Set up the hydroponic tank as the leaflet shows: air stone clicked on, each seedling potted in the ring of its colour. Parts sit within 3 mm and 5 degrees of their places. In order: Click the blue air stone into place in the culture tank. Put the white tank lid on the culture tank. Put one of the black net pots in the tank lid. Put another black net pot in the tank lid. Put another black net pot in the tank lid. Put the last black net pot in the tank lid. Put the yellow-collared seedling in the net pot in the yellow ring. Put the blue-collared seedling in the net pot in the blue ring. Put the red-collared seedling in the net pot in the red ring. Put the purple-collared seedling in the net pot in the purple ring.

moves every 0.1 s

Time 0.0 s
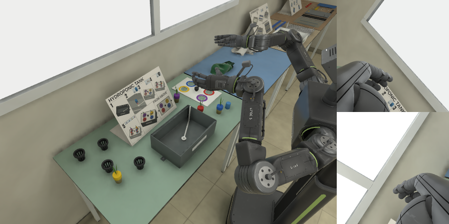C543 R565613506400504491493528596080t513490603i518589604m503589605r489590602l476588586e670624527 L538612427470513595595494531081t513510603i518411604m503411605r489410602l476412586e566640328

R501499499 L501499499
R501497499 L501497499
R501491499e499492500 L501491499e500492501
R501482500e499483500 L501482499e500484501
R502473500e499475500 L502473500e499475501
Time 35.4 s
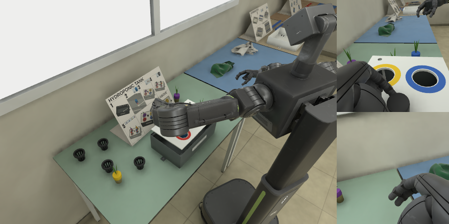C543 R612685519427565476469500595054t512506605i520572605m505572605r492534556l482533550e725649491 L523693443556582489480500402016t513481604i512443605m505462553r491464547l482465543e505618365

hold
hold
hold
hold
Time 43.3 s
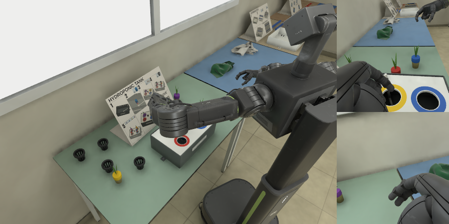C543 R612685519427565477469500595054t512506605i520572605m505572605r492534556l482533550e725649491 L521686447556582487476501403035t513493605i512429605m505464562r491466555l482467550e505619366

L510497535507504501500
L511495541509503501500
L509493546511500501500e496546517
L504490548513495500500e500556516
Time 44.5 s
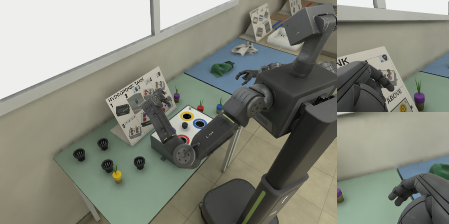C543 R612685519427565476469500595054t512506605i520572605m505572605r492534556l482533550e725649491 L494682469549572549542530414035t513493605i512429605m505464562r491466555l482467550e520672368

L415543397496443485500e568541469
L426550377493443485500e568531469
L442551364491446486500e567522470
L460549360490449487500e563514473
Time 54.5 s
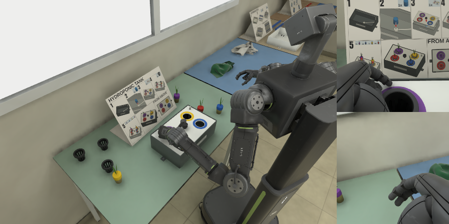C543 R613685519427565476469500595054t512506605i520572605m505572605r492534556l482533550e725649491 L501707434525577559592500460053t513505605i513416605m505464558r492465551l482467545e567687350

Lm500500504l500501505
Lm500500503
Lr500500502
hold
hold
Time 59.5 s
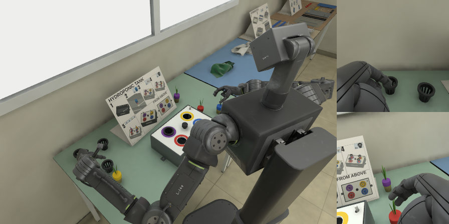C543 R571685477427565476469500595054t512506605i520572605m505572605r492534556l482533550e683649449 L421688383526577559592500460053t512506605i513416605m505464562r492466556l482468550e493676311

hold
hold
hold
hold
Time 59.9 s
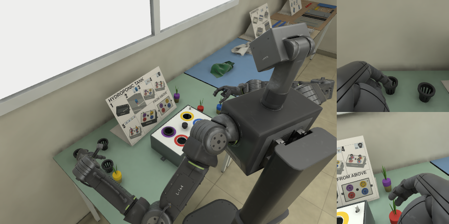C543 R571685477427565476469500595054t512506605i520572605m505572605r492534556l482533550e683649449 L421688383525577559592500460053t512506605i513416605m505464562r492466556l482468550e493676311

hold
L500506497
L499512495
L496516491
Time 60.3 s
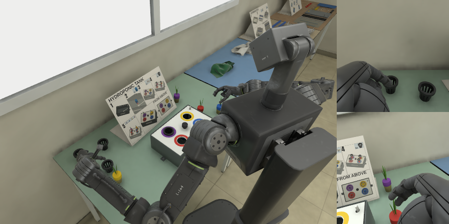C543 R571685477427565476469500595054t512506605i520572605m505572605r492534556l482533550e683649449 L421690383526577559592500460053t512506605i513416605m505464562r492466556l482468550e494677311

L494519487
L495528488
L497537493
L501540501
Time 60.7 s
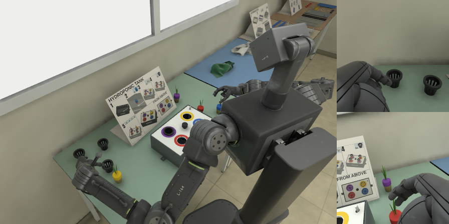C543 R571685477427565476469500595054t512506605i520572605m505572605r492534556l482533550e683649449 L419698379526577559592500460053t512506605i513416605m505464562r492466556l482468550e496679312

L504537508
L506530511
L506522511
L505513507
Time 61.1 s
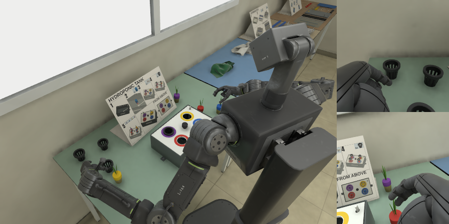C543 R571685477427565476469500595054t512506605i520572605m505572605r492534556l482533550e683649449 L420709382526577559592500460053t512506605i513416605m505464562r492466556l482468550e498682315

hold
hold
hold
hold
L503505504
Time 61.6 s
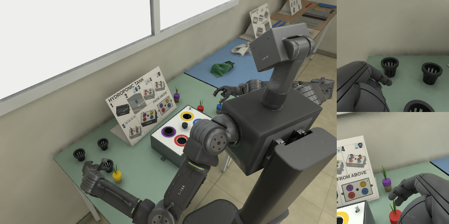C543 R571685477427565476469500595054t512506605i520572605m505572605r492534556l482533550e683649449 L421710383526577559592500460053t512506605i513416605m505464562r492466556l482468550e498683316

L505512509
L508520515
L509524518
L509524518
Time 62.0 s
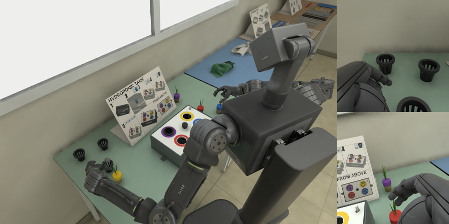C543 R571685477427565476469500595054t512506605i520572605m505572605r492534556l482533550e683649449 L423716387526577559592500460053t512506605i513416605m505464562r492466556l482468550e499685318

L508521517
L507516513
L505512510
L504507505
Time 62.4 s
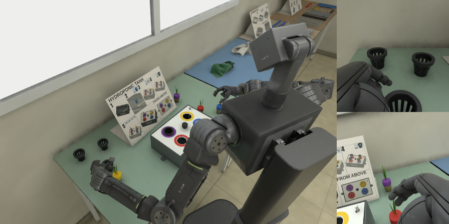C543 R571685477427565476469500595054t512506605i520572605m505572605r492534556l482533550e683649449 L425722392526577559592500460053t512506605i513416605m505464562r492466556l482468550e500688321

hold
hold
L501500500
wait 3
Lt500498500i500502500
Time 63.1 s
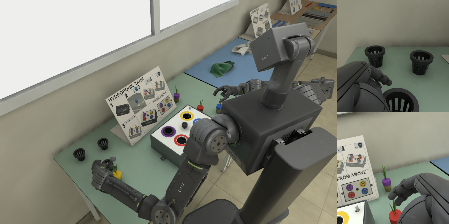C543 R571685477427565476469500595054t512506605i520572605m505572605r492534556l482533550e683649449 L425723393526577559592500460053t512506605i513416605m505464562r492466556l482468550e501688322

Lt500493500i500507500
Lt500489500i500511500
Lt500490500i500510500
Lt500491500i500509500
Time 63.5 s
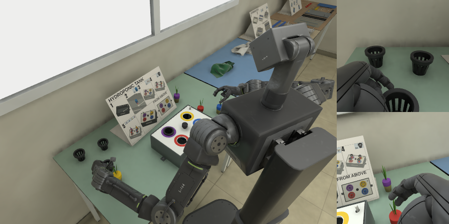C543 R571685477427565476469500595054t512506605i520572605m505572605r492534556l482533550e683649449 L425723393526577559592500460037t512495605i513427606m505464562r492466556l482468550e501688322

Lt500499500i500502500
Lt500495500i500506500m500500499r500500498l500499499
Lt501489499i501511499m500500497l501500498
Lt501488499i501512499r500500497l501499498
Lt501486499i501514499m500500497l501499498
Lt501485499i501514499m500500497r500500498l500500498
Lr500500498l500500498
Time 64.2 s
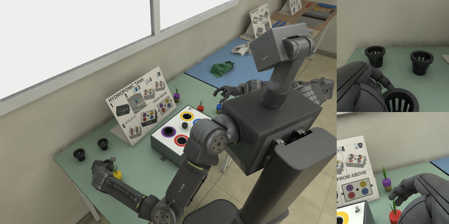C543 R571685477427565476469500595054t512506605i520572605m505572605r492534556l482533550e683649449 L425723393526577559592500460034t512493605i513429605m505464557r492466552l482467546e501688322

Lm500500497r499500498l500500498
hold
Lm500500498r500500498l500499498
L500495499
L500487499m500499498r500499498
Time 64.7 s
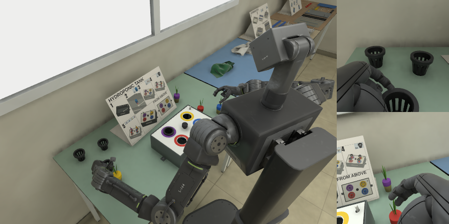C543 R571685477427565476469500595054t512506605i520572605m505572605r492534556l482533550e683649449 L425722393526577559592500460034t512493605i513429605m505464554r492466549l482466544e501688322

L501475499
L502463500500501500500
L504450501500505500500
L506440502500509500500r500499499l500499499
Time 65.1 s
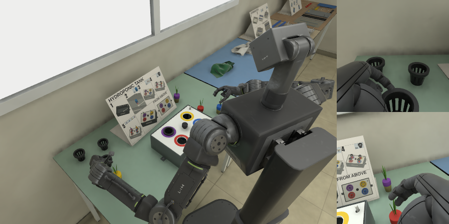C543 R571685477427565476469500595054t512506605i520572605m505572605r492534556l482533550e683649449 L426711393527577558591500458035t512493605i513429605m505463553r492465548l482466543e499686319

L512436503500514500500
L520436506500517499500
L534447510501519499500
L548465515501521499500e496489490
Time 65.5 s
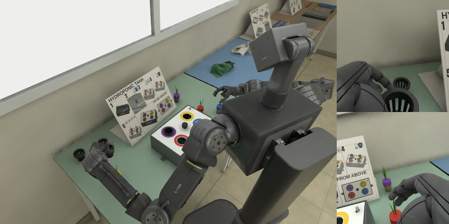C543 R571685477427565476469500595054t512506605i520572605m505572605r492534556l482533550e683649449 L433692395537577553582500443035t512493605i513429605m505463553r492464547l482465542e493679315

L560482519501523500500e500488485
L566493521500524500500e502489485
L568498521500525499500e502493489
L569500521501525499500e502498496
